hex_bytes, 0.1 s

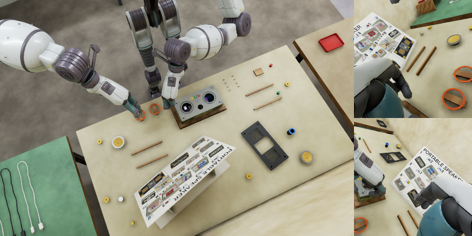R -224 913 362, 0 100 1, 86 0 -51, 119, tips 21 -14 152, 30 130 154, 6 130 155. L -44 1079 445, 2 100 -4, 16 4 99, 20, tips 24 -30 133, 26 -87 135, 8 -55 93. Base. Camera 1185, -1 95 31, 100 1 0

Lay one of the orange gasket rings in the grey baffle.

8008008008008008000008008008008008008008008008008937C48177F080D8DCD60800800800800800800800800800800800800
